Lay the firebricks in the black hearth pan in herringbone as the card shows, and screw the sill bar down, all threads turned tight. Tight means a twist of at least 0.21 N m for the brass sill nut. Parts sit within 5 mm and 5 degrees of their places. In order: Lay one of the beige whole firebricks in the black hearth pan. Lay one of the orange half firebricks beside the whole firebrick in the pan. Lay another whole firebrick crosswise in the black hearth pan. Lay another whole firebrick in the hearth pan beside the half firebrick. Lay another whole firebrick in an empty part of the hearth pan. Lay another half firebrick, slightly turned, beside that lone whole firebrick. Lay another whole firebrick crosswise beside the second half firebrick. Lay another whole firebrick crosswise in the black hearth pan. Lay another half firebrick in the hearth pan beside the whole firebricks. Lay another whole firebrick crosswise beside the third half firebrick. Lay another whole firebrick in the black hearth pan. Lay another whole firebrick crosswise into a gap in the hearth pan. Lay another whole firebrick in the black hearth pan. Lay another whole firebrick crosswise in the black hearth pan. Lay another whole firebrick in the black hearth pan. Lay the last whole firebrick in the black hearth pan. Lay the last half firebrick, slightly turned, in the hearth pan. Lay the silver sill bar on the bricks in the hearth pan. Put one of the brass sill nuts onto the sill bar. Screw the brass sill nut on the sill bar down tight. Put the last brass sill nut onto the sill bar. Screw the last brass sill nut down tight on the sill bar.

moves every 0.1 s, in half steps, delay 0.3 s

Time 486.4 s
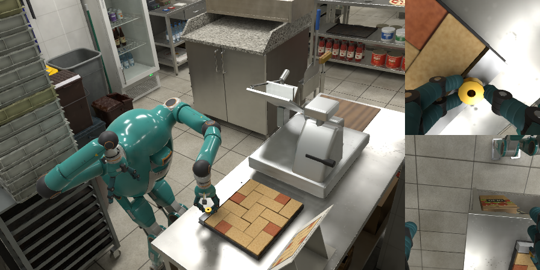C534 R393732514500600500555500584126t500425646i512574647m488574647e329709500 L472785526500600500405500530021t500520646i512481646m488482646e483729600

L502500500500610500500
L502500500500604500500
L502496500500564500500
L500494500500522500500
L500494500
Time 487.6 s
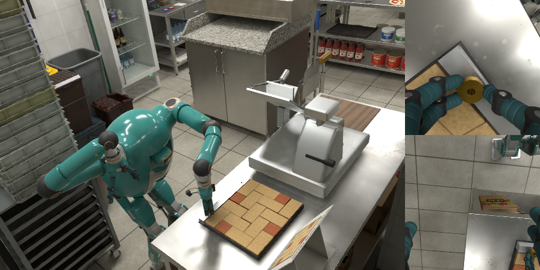C534 R393732514500600500555500584126t500425646i512574647m488574647e329709500 L473784526500600500486500599021t500520645i512481647m488482646e484729600

L498502500500410500500t500503500i500496500m500496500
L498502500500394500500t500504500i500496500m500495500
L498500500500390500500m500497500
L498500498500390500500
L500500498500390500500m500499500
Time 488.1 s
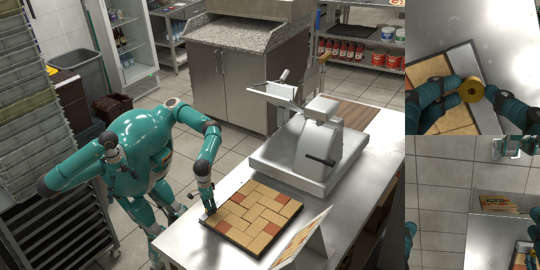C534 R393732514500600500555500584126t500425646i512574647m488574647e329709500 L472784526500600500441500581028t500523646i512478647m488479646e484729600

L500500500500390500500
L500500500500390500500
L498500498500390500500
L498500498500390500500e496506496
L500500498500390500500
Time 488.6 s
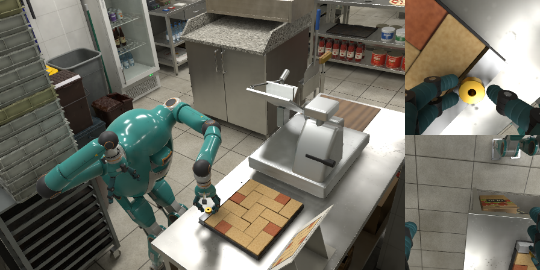C534 R393732514500600500555500584126t500425646i512574647m488574647e329709500 L472784526500600500401500490033t500525646i512475647m488476646e483729600

L502500500500390500500
L502500500500390500500
L502500500500390500500
L502500500500390500500
L502500500502392500500
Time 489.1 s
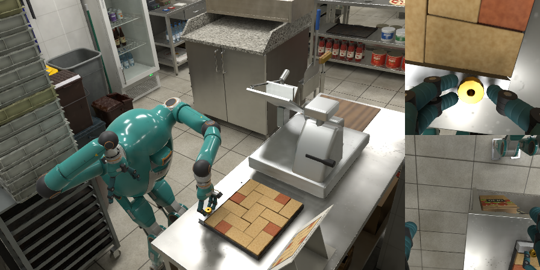C534 R393732514500600501555500584126t500425646i512574647m488574647e329709500 L472784525500600500459500409033t500525646i512475647m488476646e483729599

L502500500502392500500
L500500500500390498500
L500500500500390498500
L502500502500390500500
L502500502500390500500
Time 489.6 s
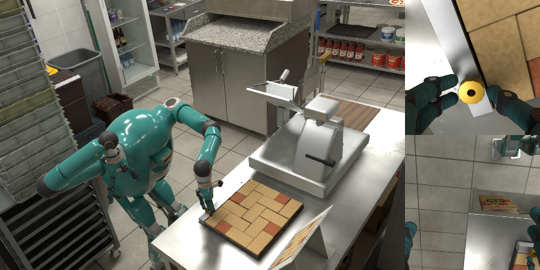C534 R393732514500600501555500584126t500425646i512574647m488574647e329709500 L473784525500600500558500419033t500525646i512475647m488476646e483729599

L500500502500390500500
L498500500500390500500
L500500500500390500500t500495500i500505500m500503501e500506500
L500500502500390500500i500506500m500504501
L500502502500398500500t500495500
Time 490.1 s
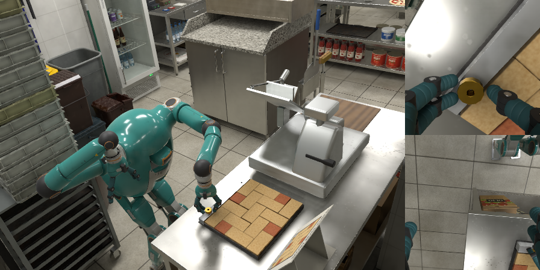C534 R393732514500600500555500584126t500425646i512574647m488574647e329709500 L473784526500600500600500510033t500525646i512475647m488476646e483729600

L500500500500436500500t500495500i500505500m500506500
Lt500497499i500502499m500503499
Lt500494498i500505498m500505498
L500500500t500490496i500507497m500506497
L500500500500508500500t500494497i500505498m500504498
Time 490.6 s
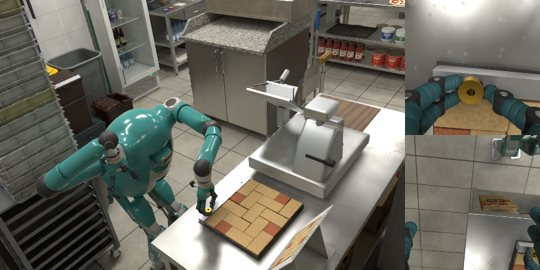C534 R393732514500600500555500584126t500425646i512574647m488574647e329709500 L473784526500600500562500579023t500520646i512480647m488480647e484729600

L500500500500548500500m500503499
L500498500500590500500
L500498500500610500500
L500498500500614500500
L500500498500614500500
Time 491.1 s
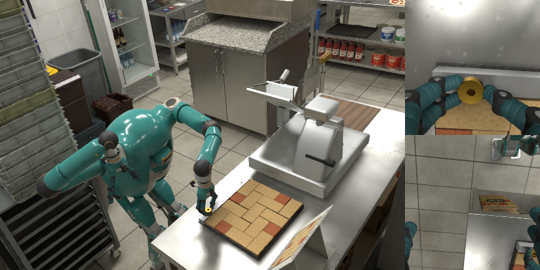C534 R393732514500600500555500584126t500425646i512574647m488574647e329709500 L473785526500600500579500561022t500520645i512481646m488481646e484729600

L500500498500614500500t500493498i500506498m500505499
L500498500500614500500t500492498i500507498
L500498500500614500500m500506498
L500500500500614500500t500491497
L500500500500614500500
